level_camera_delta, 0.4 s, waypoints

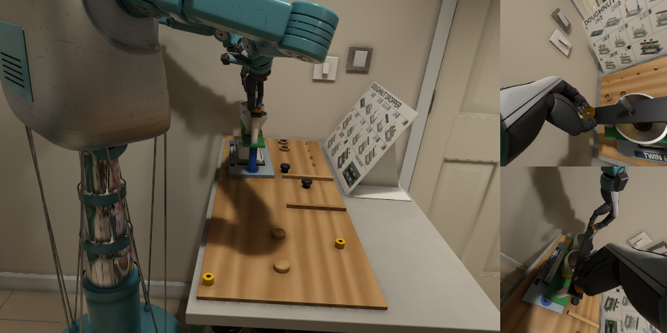R 30 305 1115, 0 100 0, 14 0 99, 0, tips 26 43 121, 21 54 123, 3 61 127. L 25 305 1361, 0 100 0, -83 0 -56, 20, tips 16 -27 124, 19 -64 126, 4 -60 125. Base. Camera 532, 3 41 91, 100 -7 0

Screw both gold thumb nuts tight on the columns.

R502500499t493511495i499490496m502487494 L501500499500494500485t493480494i501521492m501501500 B500500500
